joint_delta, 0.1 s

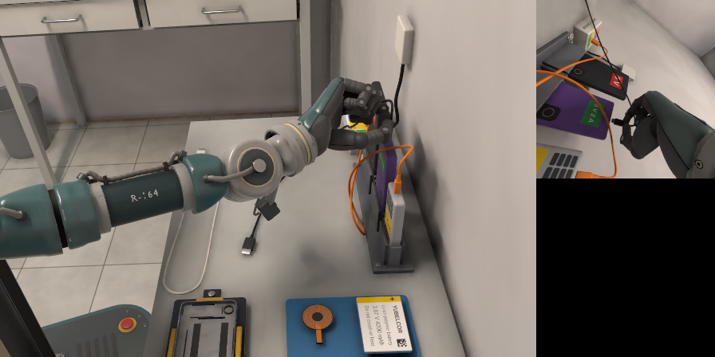R joints -5 46 -6 94 3 14 -36, 594 -352 180, 94 -33 -8, 34 91 21, 0, tips 15 40 107, 19 52 109, 7 45 63, -11 43 55, -22 42 51. Torso joints 837. Base. Camera 253 -896 597, 22 75 -63, 94 -33 -6

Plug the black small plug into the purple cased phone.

R500497500498499502498500t505518488i504482486m500500500r501501500l500500500 B500500500
